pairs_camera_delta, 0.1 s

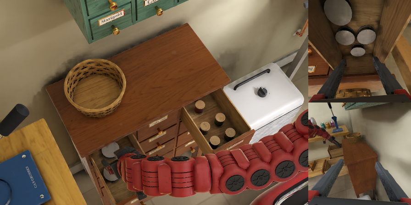R 427 -314 1224, -92 36 13, -21 -76 62, 80. L -110 157 1227, -32 -5 95, -84 47 -26, 67. Camera 1932, 1 -46 -89

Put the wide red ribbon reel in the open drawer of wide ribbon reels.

R: position x=+0 y=-1 z=+0 | L: position x=+20 y=-1 z=-61 rotation rx=+2.7 ry=-1.6 rz=-1.0
